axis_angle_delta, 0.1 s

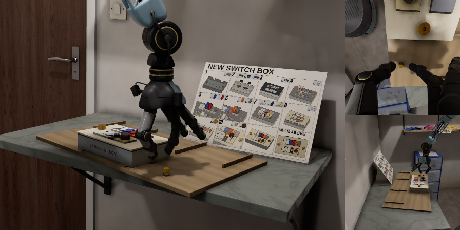R 527 -468 79, 5 -1 -100, 97 -26 5, 33, tips 0 -29 176, 30 122 159, 0 27 178, -30 126 156. Camera -355 -970 374, 86 46 -20, 48 -88 4

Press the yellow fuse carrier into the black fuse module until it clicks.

position: -0.6 -2.0 -1.5; rotation: -0.49 -0.50 -0.71 0.7; gripper: 3.3; thumb: 0.0 0.0 0.0; index: 0.0 0.3 -0.2; middle: 0.0 0.0 0.0; ring: 0.0 -0.1 0.0
